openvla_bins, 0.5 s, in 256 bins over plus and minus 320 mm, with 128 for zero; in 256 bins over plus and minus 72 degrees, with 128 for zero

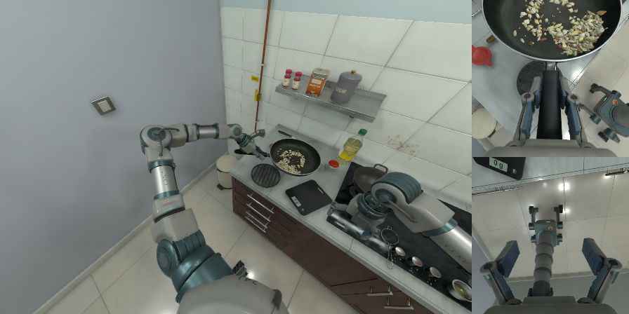R 364 223 522, 0 68 74, 71 52 -47, 96. L 137 -9 829, 69 49 53, 0 73 -68, 26. Base. Camera 1700, 0 -68 -74

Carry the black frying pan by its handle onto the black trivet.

127 128 128 128 128 128 255 127 128 129 128 128 128 0 128 128 128
